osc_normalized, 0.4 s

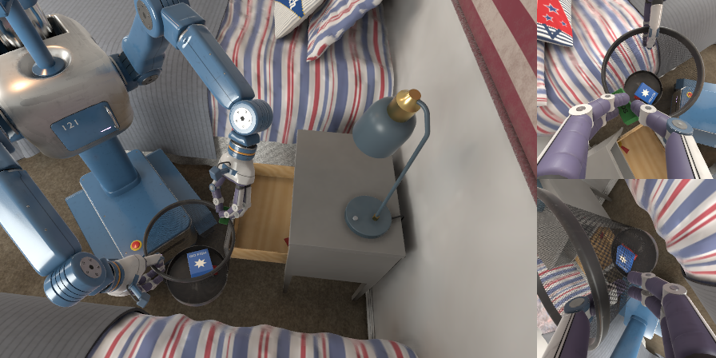R 634 -50 481, -8 45 -89, 16 -88 -45, 1, tips 0 -9 144, 12 9 145, -12 9 145. L 646 148 583, 20 -52 -83, -97 -19 -11, 8, tips 0 14 145, 12 -4 143, -12 -18 148. Camera 990 -12 1256, -43 37 -83, 63 78 2

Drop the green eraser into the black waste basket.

[0.000, 0.000, 0.000, 0.000, 0.000, 0.000, 1.00, 0.000, 0.000, 0.000, 0.000, 0.000, 0.000, 0.000, 0.000, 0.000, -0.146, -0.486, -0.197, 0.213, 0.165, -0.249, 0.99, 0.000, 0.000, 0.000, 0.000, 0.000, 0.000, 0.000, 0.000, 0.000]
